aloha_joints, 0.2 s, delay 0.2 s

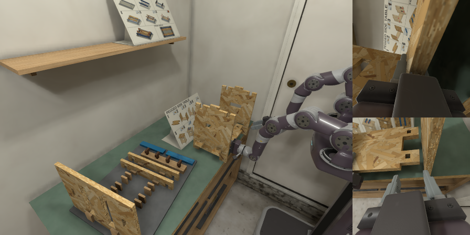R joints 4 10 96 68 -11 -51 1, 478 -186 931, 83 9 -55, 11 -99 0, 55. L joints -21 86 34 53 20 -83 -90, 611 57 879, 100 -2 0, 0 -4 -100, 23. Torso joints 819. Base. Camera 267 1043 1678, 52 -68 -52, -80 -60 0
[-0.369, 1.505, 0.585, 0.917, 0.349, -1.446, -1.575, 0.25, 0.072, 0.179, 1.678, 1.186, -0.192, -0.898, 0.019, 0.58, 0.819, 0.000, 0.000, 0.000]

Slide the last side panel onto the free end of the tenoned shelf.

[-0.371, 1.505, 0.586, 0.915, 0.353, -1.451, -1.553, 0.00, 0.169, 0.763, 1.654, 0.766, -0.181, -1.292, -0.013, 0.58, 0.819, 0.000, 0.000, 0.000]
